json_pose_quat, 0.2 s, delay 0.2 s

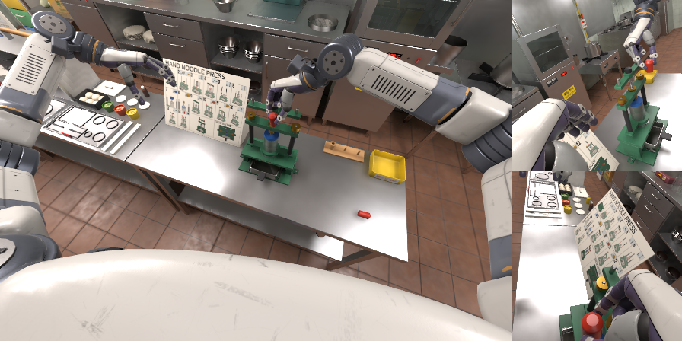R 554 26 1106, -29 20 -94, 71 70 -7, 10, tips 16 29 124, 15 63 126, 6 45 62, -10 43 56, -22 41 51. L 567 375 1143, -15 -42 -90, -59 76 -26, 90, tips 15 6 124, 20 -99 125, 4 -99 125, -12 -99 121, -28 -99 105. Base. Head 9 58. Camera 118 10 1505, 52 8 -85, 16 -99 0
{"right": {"position": [0.554, 0.026, 1.106], "rotation": [0.173, -0.388, -0.905, -0.034], "gripper": 0.010, "thumb": [0.016, 0.029, 0.124], "index": [0.015, 0.063, 0.126], "middle": [0.006, 0.045, 0.062], "ring": [-0.010, 0.043, 0.056], "little": [-0.022, 0.041, 0.051]}, "left": {"position": [0.567, 0.375, 1.143], "rotation": [0.136, 0.293, -0.928, 0.183], "gripper": 0.090, "thumb": [0.015, 0.006, 0.124], "index": [0.020, -0.099, 0.125], "middle": [0.004, -0.099, 0.125], "ring": [-0.012, -0.099, 0.121], "little": [-0.028, -0.099, 0.105]}, "base": [0.000, 0.000, 0.000], "head": [0.157, 1.012]}

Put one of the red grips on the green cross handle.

{"right": {"position": [0.623, 0.091, 1.151], "rotation": [0.257, -0.346, -0.898, -0.090], "gripper": 0.000, "thumb": [0.017, 0.048, 0.118], "index": [0.018, 0.043, 0.119], "middle": [0.006, 0.045, 0.063], "ring": [-0.011, 0.042, 0.056], "little": [-0.021, 0.041, 0.051]}, "left": {"rotation": [0.136, 0.293, -0.928, 0.184], "index": [0.021, -0.100, 0.125]}, "head": [0.155, 1.011]}
